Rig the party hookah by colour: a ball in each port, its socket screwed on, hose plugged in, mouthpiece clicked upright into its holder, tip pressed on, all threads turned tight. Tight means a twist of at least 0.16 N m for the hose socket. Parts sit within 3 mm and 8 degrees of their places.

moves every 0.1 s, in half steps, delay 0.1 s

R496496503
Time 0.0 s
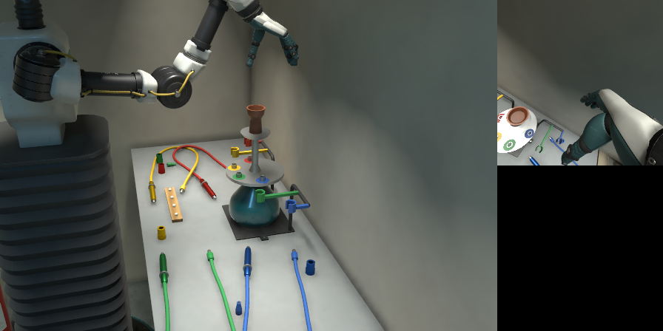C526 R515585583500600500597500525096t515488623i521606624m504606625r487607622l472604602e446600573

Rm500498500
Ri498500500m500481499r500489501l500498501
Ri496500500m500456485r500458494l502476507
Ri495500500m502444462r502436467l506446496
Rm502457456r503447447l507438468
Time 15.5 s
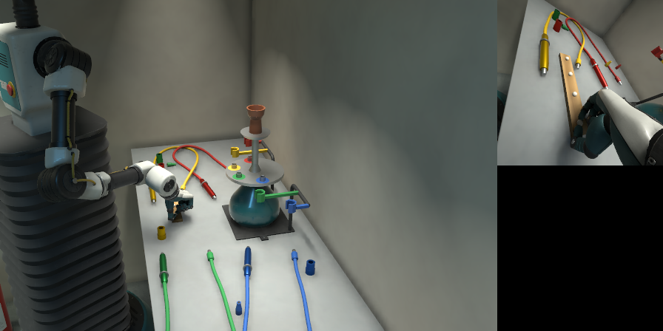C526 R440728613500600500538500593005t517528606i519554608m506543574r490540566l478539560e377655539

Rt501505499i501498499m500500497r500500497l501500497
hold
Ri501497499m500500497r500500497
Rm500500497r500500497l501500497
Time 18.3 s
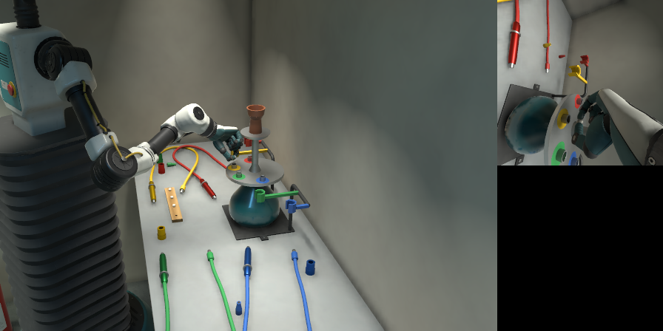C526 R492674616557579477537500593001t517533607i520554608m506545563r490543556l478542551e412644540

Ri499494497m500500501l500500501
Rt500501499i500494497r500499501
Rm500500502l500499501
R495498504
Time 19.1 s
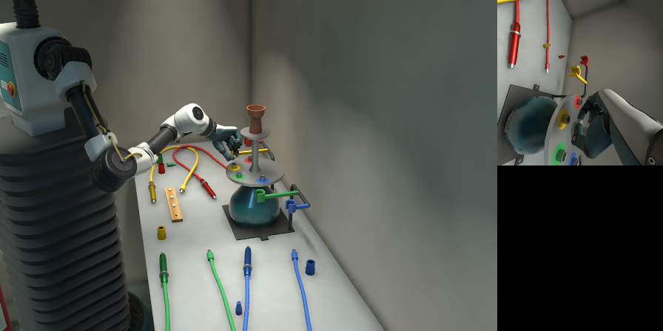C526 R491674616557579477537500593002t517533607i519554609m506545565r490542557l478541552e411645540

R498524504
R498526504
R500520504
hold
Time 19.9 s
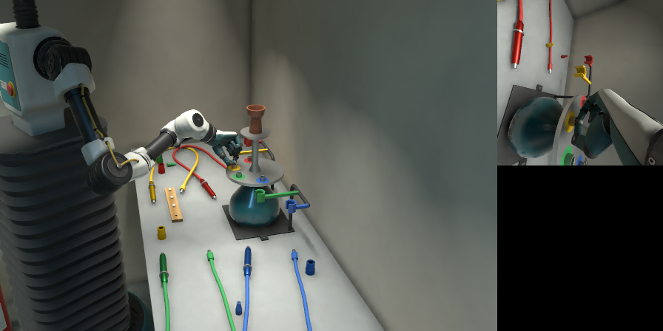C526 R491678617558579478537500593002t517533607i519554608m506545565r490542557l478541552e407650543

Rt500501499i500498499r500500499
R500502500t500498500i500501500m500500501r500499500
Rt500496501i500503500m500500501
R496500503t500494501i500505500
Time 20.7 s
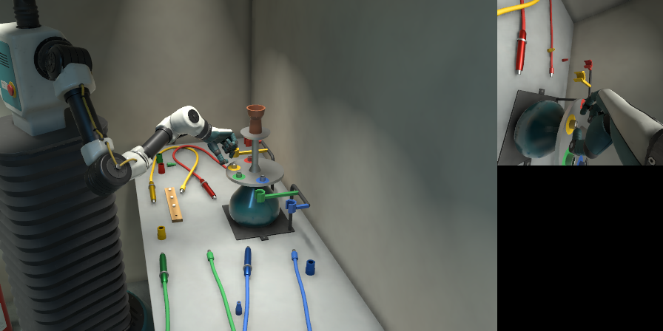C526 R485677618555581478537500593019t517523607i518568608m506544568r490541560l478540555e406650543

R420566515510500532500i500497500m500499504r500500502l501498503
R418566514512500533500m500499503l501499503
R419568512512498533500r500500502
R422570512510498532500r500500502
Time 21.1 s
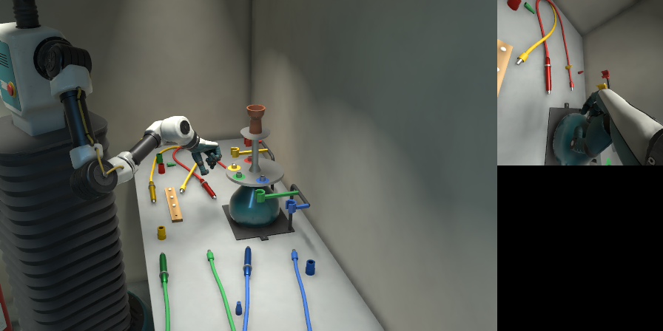C526 R468691621535593485536501593013t517527606i517567608m506543574r490541563l479538558e397655543

R424574512509500530500r500500502l500501501
R427574514511502526500r500500502
R425574515511502526500l500501501
R425568515510502523500
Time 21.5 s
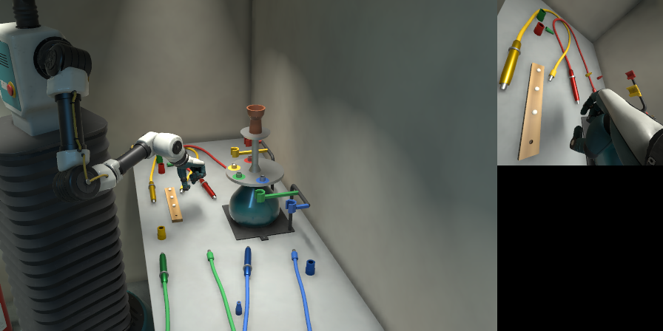C526 R451707624515599493536501593013t517527606i517567608m506543574r490541565l478539559e384659546

R429558515510502521500
R439546514509502518500
R464524508
R488506505503500504500
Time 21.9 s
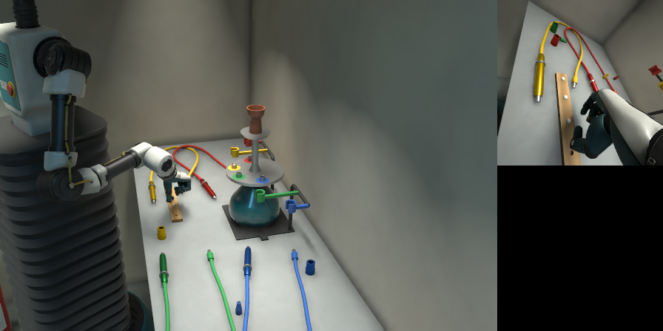C526 R436719626501600499537500593013t517527606i517567608m506543574r490541565l478539559e371662551

R501498503
hold
R501502503
R498518508
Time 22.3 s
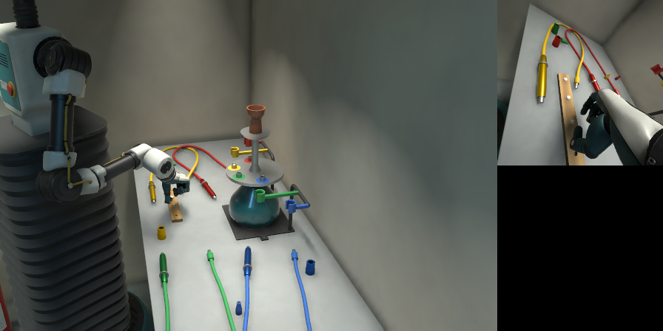C526 R436719626500600500537500593013t517527606i517567608m506543574r490541565l478539559e370662551

R499536511
R500542509
R499538506
R498524504
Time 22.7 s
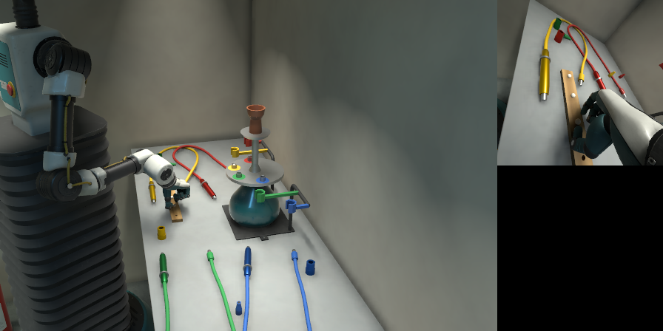C526 R436726628500600500537500593013t517527606i517567608m506543574r490541565l478539559e369664555

hold
hold
Rt501505501i501496501
Ri500496501
Ri500496501
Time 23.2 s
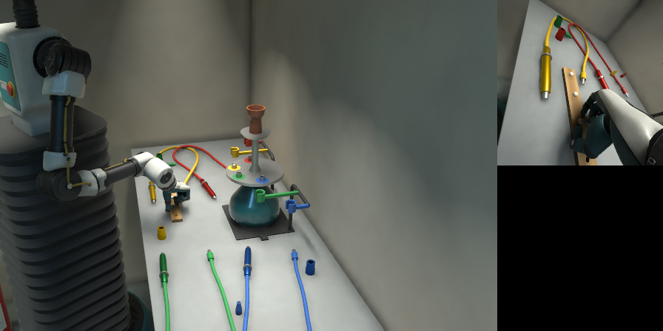C526 R436728628500600501537499593012t517528606i518566607m506543574r490541565l478539559e368665556

Ri500496501
Ri501495501
Rt500502500
Rt500503500i501495500
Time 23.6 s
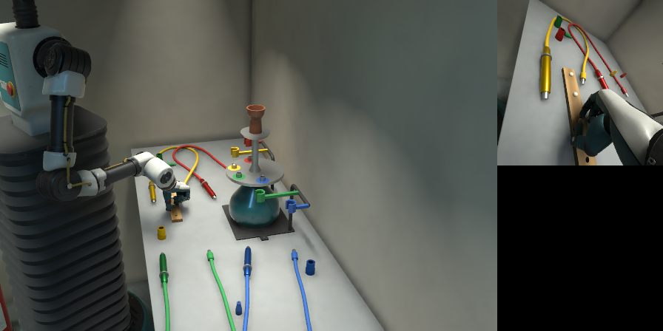C526 R436728628500600501537499593005t518532607i518561608m506543574r490541565l478539559e368665556

Rt500503500i500495500
Rt499500500i500495500
Rt500500499i500499499
Rt500502498i500498498m500500498r500500498l501500498
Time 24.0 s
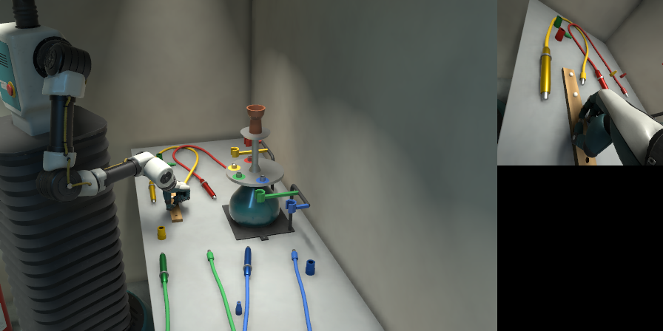C526 R436728628500600501537499593001t518534607i519556608m506543574r490541565l478539559e368665556

Rt501504498m500500497r500500497
Ri501497499l501500497
Rm500500497r500500497
Rm500500497r500500497l500500498
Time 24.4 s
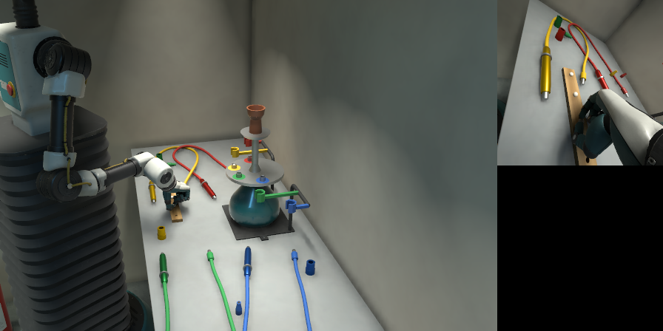C526 R436728628500600501537499593001t518534606i519557607m506544571r490541563l479539557e368665556

Rt500503499m500500497l500500498
Rm500500497r500500497l500500498
R498498499t500504499i500495499m500500497l500501498
R498484499t501507497i501493497m500500497r500501498l500501498
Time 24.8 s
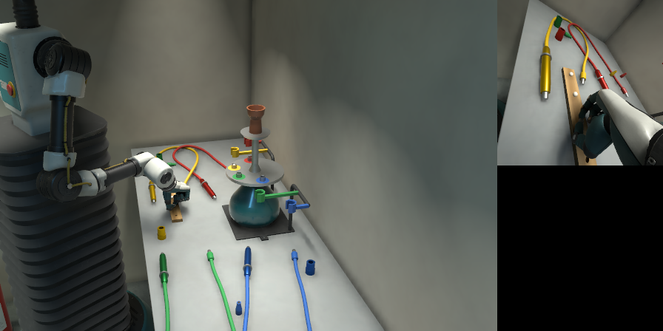C526 R436728628500600501537499593001t518534606i519557607m506544568r490541560l479540555e368665556

R500466500497502501500m500500497r500501498l500501498
R507442499497508505500m500501498l500501498
R513428496495516509500t500503499i500495498m500501498r500501498
R524432488493530514500i500496498m500501499
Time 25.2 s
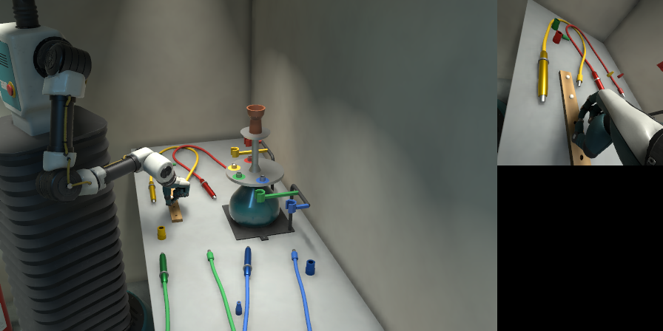C526 R436722627499600499539501592000t518535606i519556608m506544564r490541558l478541552e369664554

R534446482490542520500m500500501r499501500
R541454478490548520500t500503499l500500501
R542454479490550515500
R540454480492552512500
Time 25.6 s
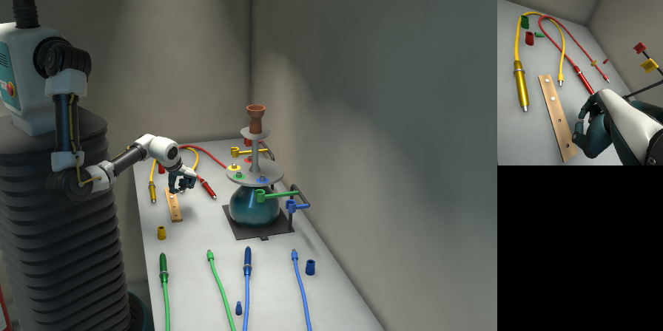C526 R442710623486599496562512578000t518535606i519556608m506544564r490542557l478541552e379661549

R540452480493554510500
R539450482495554506500
R539450482494554503500
R539450482497554501500
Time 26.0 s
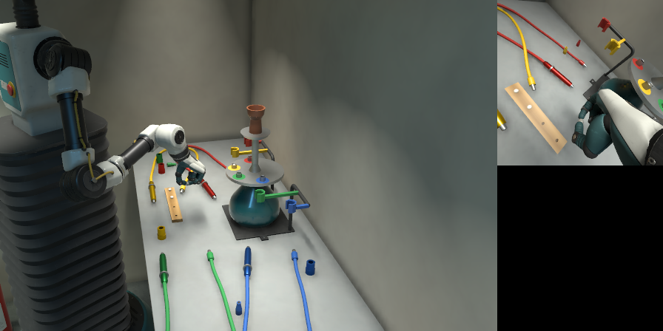C526 R450700618478597498585520548000t518535606i519556608m506544565r490542557l478541552e389658546

R541448481499554497500i501495497
R540448480500554496500l501500500
R539446482502552492500
R539448482503552490500t500503499
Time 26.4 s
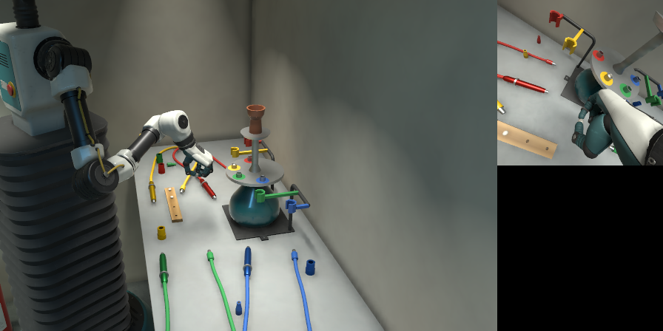C526 R459690614479598506597520512000t518535606i519556608m506544565r490542557l478541552e398655544

R541450481506552488500
R545456478507552486500
R548466477507552486500
R555474481508552484500
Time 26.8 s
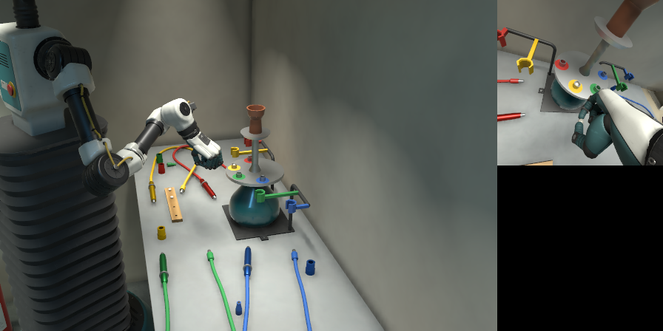C526 R469680610492598516596512475001t518535606i519556608m506544565r490542557l478541552e406649542

R559480481509550482500
R562488480509550482500
R564492477510548480500
R560494475510546480500
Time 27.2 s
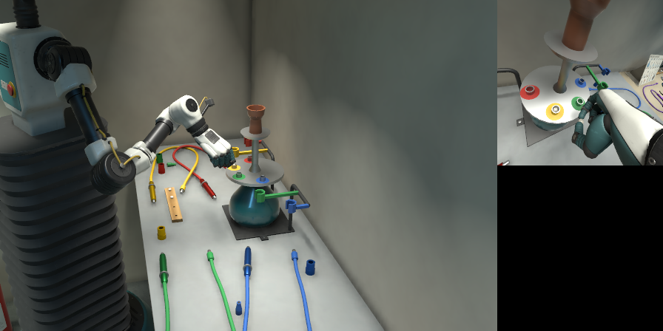C526 R482676605511597523581504442001t518535606i519556608m506544565r490542557l478541552e409651547

R553494476509542482500
R531496487506526488500
hold
R499498502
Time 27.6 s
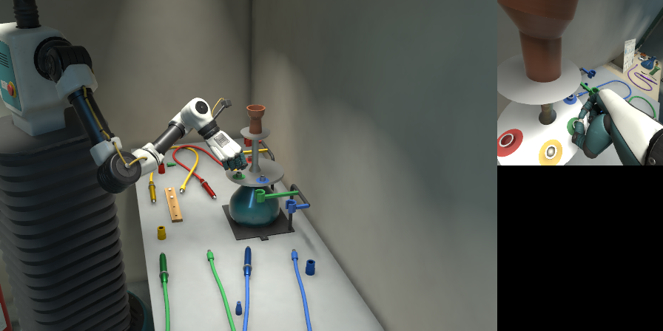C526 R493675600529593524562501422001t518535606i519556608m506544565r490542557l478541552e411653551

hold
R499500502
R499512502
R499524502
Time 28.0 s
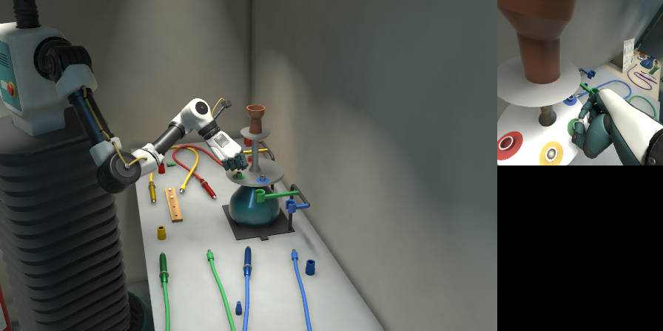C526 R494675600529593524562500422001t518535606i519556608m506544565r490542557l478541552e411653552

R499526502
R497522501
R499510502
hold
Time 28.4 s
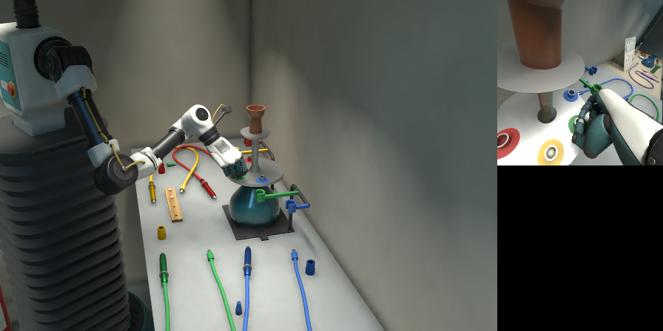C526 R494680600529593524562500422000t518535606i519556608m506544565r490542557l478541552e408656553

R499504502t499504499i501494497
Rm500500499r500500499l500500499
Ri501495497
R499504502499502502500t500501500i500498499l500501500
R499502502t500499500i500501500m500500501r500500501l500500501
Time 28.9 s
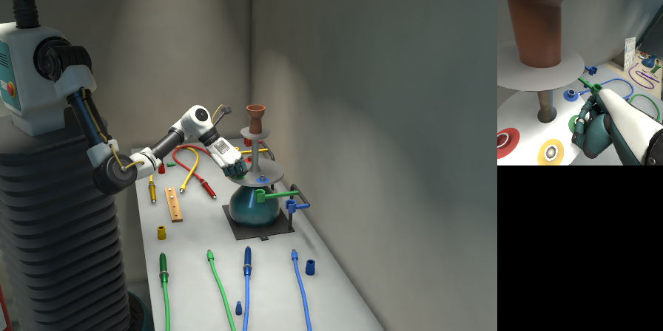C526 R494680600530593524562500422000t518535606i519556608m506544564r490542557l478541551e408656553

Rt500496501i499503500m500500501r500500501
R497498501t500494501i499505500
R485478499498494504500t499490502i498511500m500501503r500498503l500500502
R471458499496488507500t499490502i499511500m500500506r500497504l501497503
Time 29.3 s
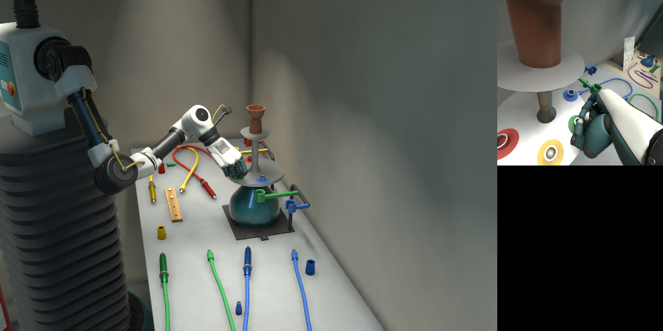C526 R493680600529593523562500422006t518531606i518560607m506544565r490542558l478541553e408656553

R458464508493476514500t499497500i499506500m500499507r501497504l501499503
R450488519489464521500t500502499i500501500m500499506r500500505
R444502525487456525500l500500502
R443504527486454527500m500500502r500501503
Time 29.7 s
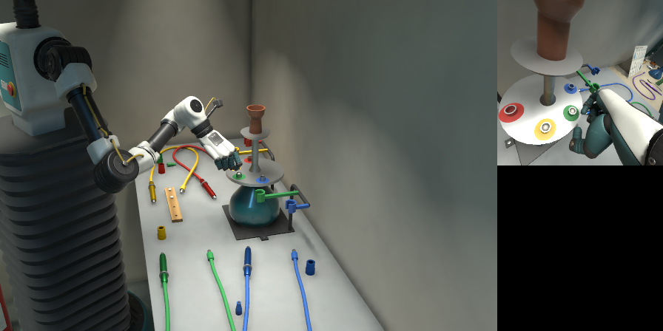C526 R484675601514597522576504435014t517526607i517567607m506544572r490539563l478540556e411649545

R443506523487452525500r500500502l500500502
R446510522490452524500
R447514520490452524500m500500501r500500501l501500502
R451518520491452522500
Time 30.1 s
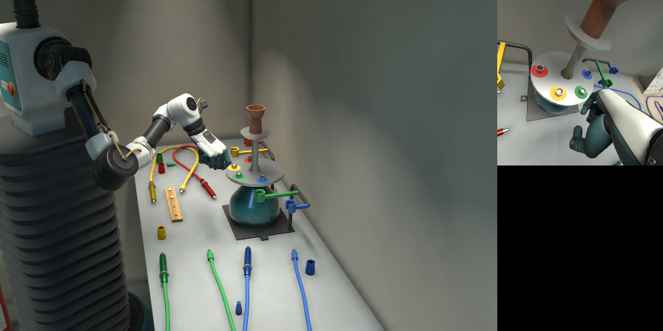C526 R471677605490599513592514464013t518527606i517567607m506544574r490540566l478540558e412644539

R457524523492452520500
R461530523493450519500l500499501
R466536523494450520500
R468540522495450518500
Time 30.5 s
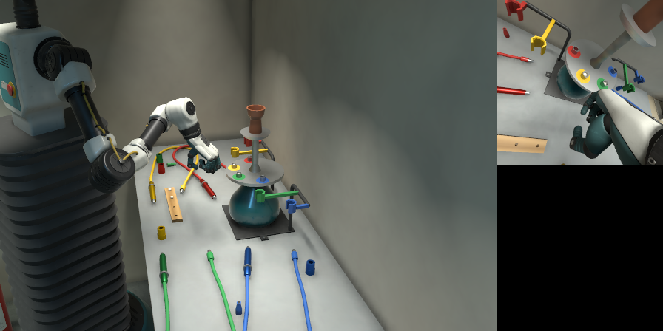C526 R461683608473596500596527498013t518527606i517567607m506544574r490540566l479539559e410646540

R470540523499450515500
R468540522500448513500
R470538523503448511500
R471538526506448510500
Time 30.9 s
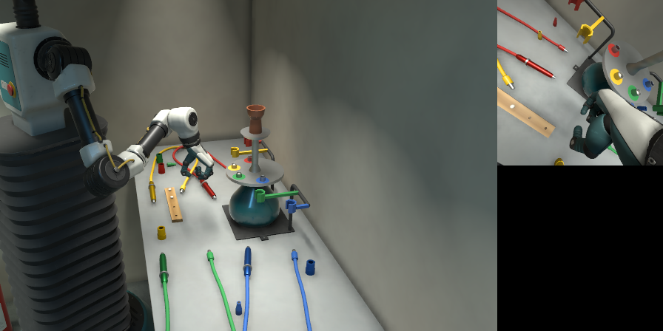C526 R455692612464593487587538532013t518527606i517567607m506544574r490540566l479539560e405653545

R471536526507448508500
R470534527508448506500
R471534530510448503500
R471534530512448502500
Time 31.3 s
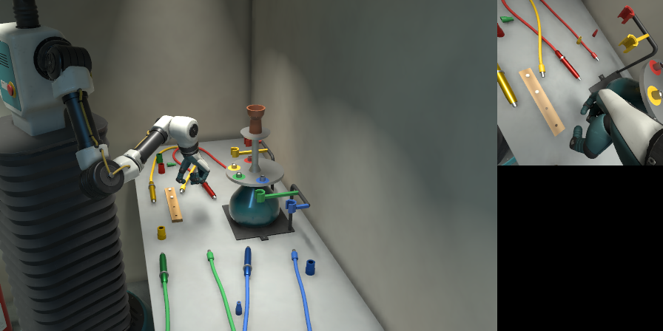C526 R449700617466591479566540564013t518527606i517567607m506544574r490540566l479539560e399658550

R473532531513448500500
R472532533514448498500
R472530537517448498500
R471530539518450496500
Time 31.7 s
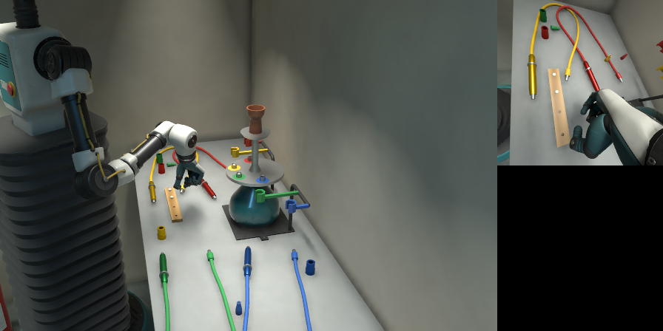C526 R443708623474594476537532587013t518527606i517567607m506544574r490540566l479539560e393663556

R472528542520450492500
R474528543522452491500
R474526545524454488500
R473524547525454486500
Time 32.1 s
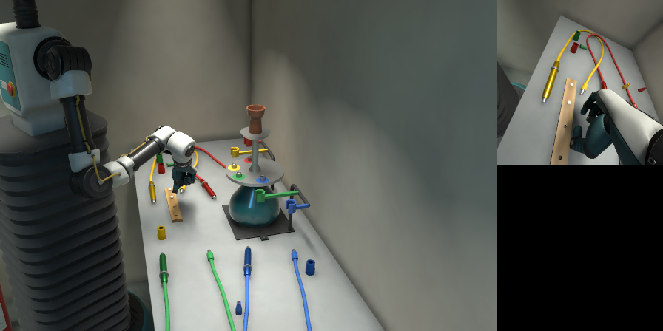C526 R438714632487598484505517598013t518527606i517567607m506544574r490540566l479539560e388666562

R473522547525456486500
R475518544523462485500
R484510528514478491500
R494502511506492497500
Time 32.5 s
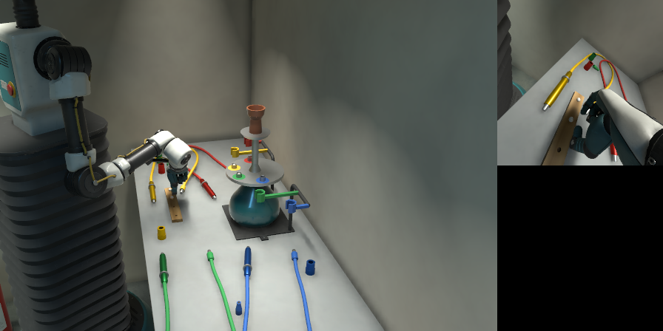C526 R434719641500600499477501597013t518527606i517567607m506544574r490540566l479539560e382669568

hold
hold
hold
hold
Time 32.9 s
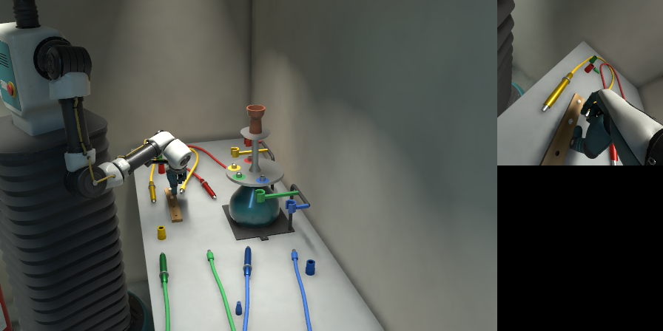C526 R434719642500600500476500597013t518527606i517567607m506544574r490540566l479539560e382669568

hold
hold
R500498500
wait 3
R494518503
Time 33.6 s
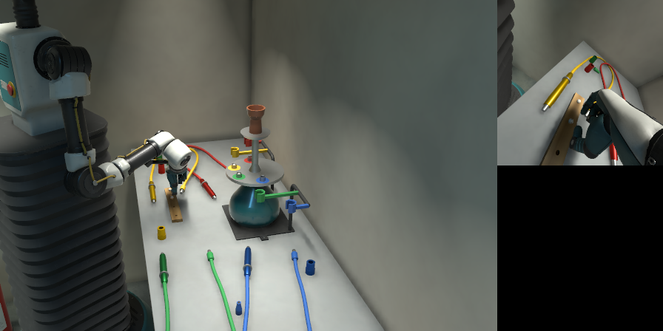C526 R434719642500600500476500597013t518527606i517567607m506544574r490540566l479539560e382669568

R488538505
R490546506
R494540503
R498522504
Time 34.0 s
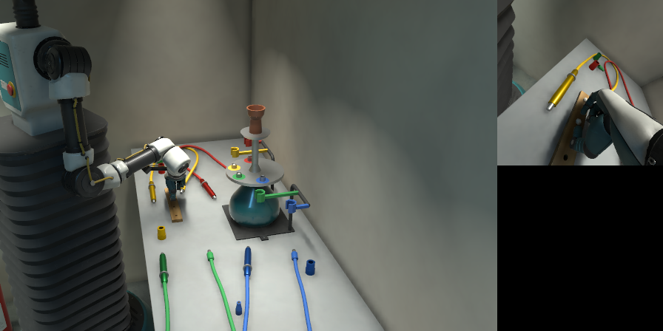C526 R432727642500600500476500597013t518527606i517567607m506544574r490540566l479539560e379670570

R499506502
Ri500500501
hold
Rt500505501i500496501
hold
Ri500496501
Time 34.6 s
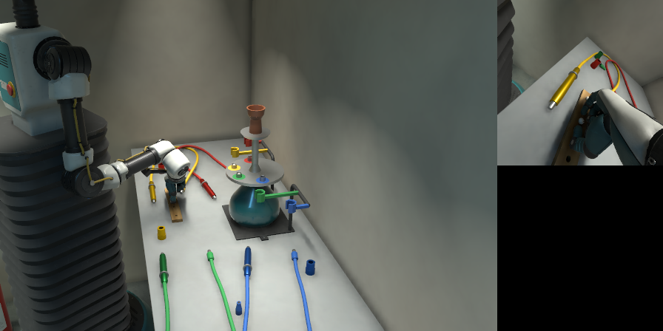C526 R432728642500600501476500597012t518528606i518566607m506544574r490540566l479539560e379670571

Ri500496501
Ri500496501
Rt500501500i500496501
Rt500502500i501496501
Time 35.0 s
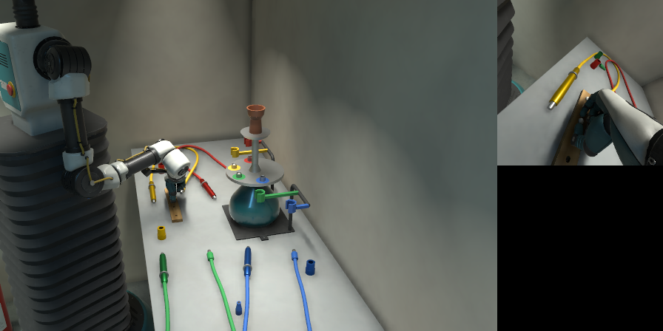C526 R432728643500600501476499597005t518533606i518561607m506544574r490540566l479539560e379670571

Rt500503500i501495500
Rt500503500
Rt500499500i499500500
Rt500501499i500498499m500500498r500500499l500501499
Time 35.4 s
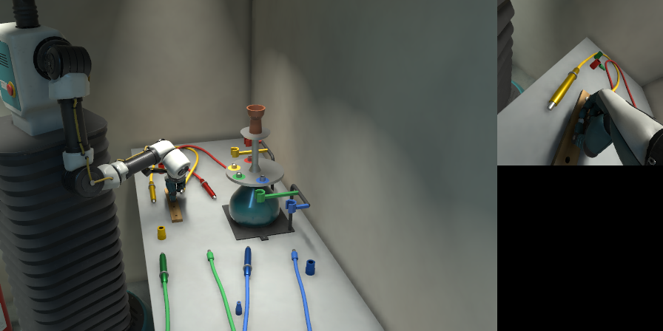C526 R432728643500600501476499597001t517534607i519557608m506544574r490540566l479539560e379670571

Rt500502498m500500497r500500497l501500497
Rt501503498i501497499
Rm500500497r500500497l501500497
Rm500500497r500500497l501500497
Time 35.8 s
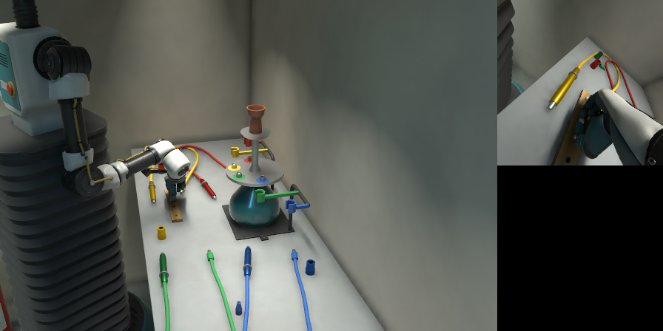C526 R432728643500600501476499597001t517535605i519557607m507544572r490540564l479539557e379670571

Rm500500497r500500497
Rt500502500m500500497r500500497l500500498
R498498499t500503499i500496499m500500497l500501498
R498486499t500506498i500494498m500500497r500501498
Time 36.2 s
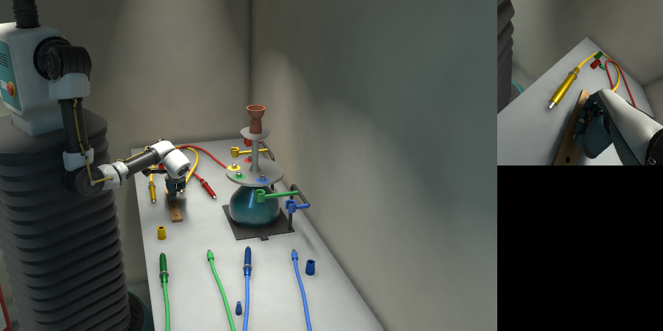C526 R432728643500600501476499597001t518535605i519557607m507544568r490540561l479539555e379670571

R502466501t501507497i501493497m500500497r500501498l500501498
R511442506499500497500t501505498i501495498m500500497r500501498
R525428513498500495500t500503499i500497499m500501498l500501499
R552432525498500490500r499501499
